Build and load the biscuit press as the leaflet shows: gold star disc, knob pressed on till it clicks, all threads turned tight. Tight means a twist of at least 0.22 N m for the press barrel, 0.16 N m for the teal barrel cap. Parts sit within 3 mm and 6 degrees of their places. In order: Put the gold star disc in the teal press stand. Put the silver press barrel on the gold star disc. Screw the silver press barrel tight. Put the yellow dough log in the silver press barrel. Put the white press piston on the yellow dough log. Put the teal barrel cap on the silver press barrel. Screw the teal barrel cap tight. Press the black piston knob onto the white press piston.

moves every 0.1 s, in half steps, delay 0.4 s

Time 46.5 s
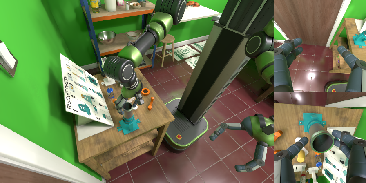C549 R490621332482598487424478438054t500463645i512535647m488535647e534539397 L571603280426557465457500590082t500550646i512451647m488451647e631562369

R496498505502342501500
R499498504504342501500
R499498504504346501500
R497496501503368503500
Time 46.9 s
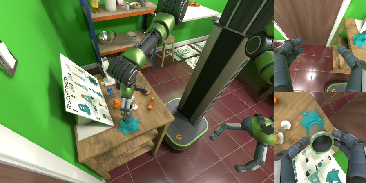C549 R489620332498598478495478403054t500463645i512535647m488535647e535539396 L571603280426557465457500590082t500550646i512451647m488451647e631562369

R497498503501396503500
R499498504501434503500
hold
R501498503500486500500
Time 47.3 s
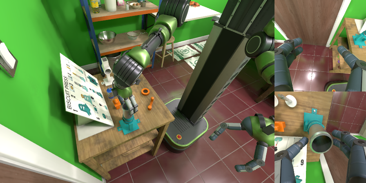C549 R489620332515598485569479431054t500463645i512535647m488535647e538542399 L571603280426557465457500590082t500550646i512451647m488451647e631562369

hold
hold
hold
R501498503500502500500t500504500i500496500m500496500
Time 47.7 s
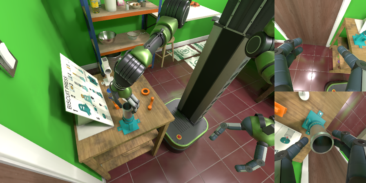C549 R489620332518598492590480460054t500463645i512535647m488535647e540544401 L571603280426557465457500590082t500550646i512451647m488451647e631562369

R501498503500506500500t500505500i500495500m500495500
R500498504500520500500t500505500i500495500m500495500
R500500504500538500500t500505500i500495500m500495500
R502500505498578499500t500505500i500496500m500495500
R504500506498614499500t500503499i500498499m500498499
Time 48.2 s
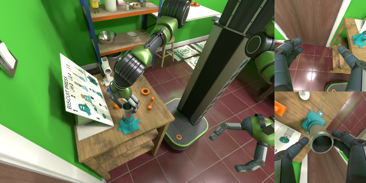C549 R489620332519598492590480461053t500464645i512534647m488535647e540544401 L571603280426557465457500590082t500550646i512451647m488451647e631562369

R506500507499642502500t500508498i500495499m500494499
R507498505500656500500t500513497i500492498m500491498
R507498505500660500500
R507498505500662500500t500514497i500491498m500490498
